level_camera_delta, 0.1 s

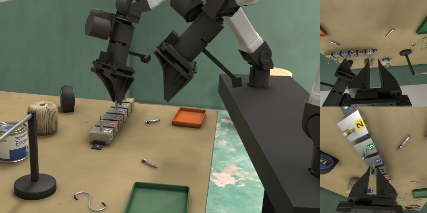R -97 396 1222, -20 95 -24, 79 1 -62, 18. L 35 318 1024, -62 78 8, -12 0 -99, 24. Camera 461, 1 32 95, 100 -4 0

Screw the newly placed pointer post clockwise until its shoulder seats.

R499503501504458498500 L500500500
